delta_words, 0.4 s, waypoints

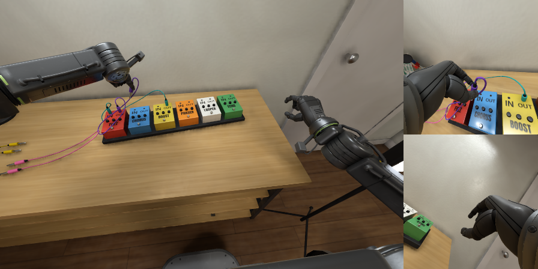R 279 333 404, -16 61 78, -13 -79 60, 15, tips 13 20 104, 13 59 105, 5 36 62, -8 34 55, -18 33 50. L -268 333 530, 15 93 33, 75 11 -65, 3, tips 12 -27 104, 14 -48 106, 5 -38 52, -9 -36 47, -18 -35 43. Base. Head -6 49. Camera 558, 0 76 65, 100 0 0

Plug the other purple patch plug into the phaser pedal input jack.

R right 0 close 1i500500500m500500500r500500500l500500500 L right 91 down 7 away 61 tipaway 10 ccw 2 tipright 10 close 3t505477491i504524488m500500501r500500500l501501501 B500500500 E499500
